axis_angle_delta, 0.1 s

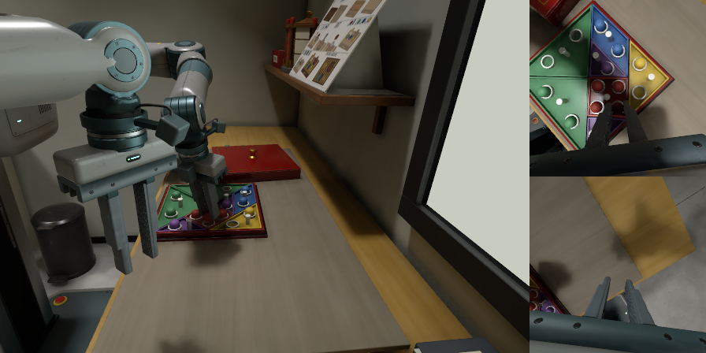R 470 -441 969, 0 0 -100, -64 -76 0, 31. L 551 -146 865, 14 21 -97, 82 -58 -1, 24. Base. Camera 597 -801 1247, 12 91 -40, 99 -12 4

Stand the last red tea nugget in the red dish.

right position: 0.0 0.0 0.0
left position: -0.1 -0.1 -0.4; rotation: -0.94 -0.17 -0.28 0.4; gripper: 2.2
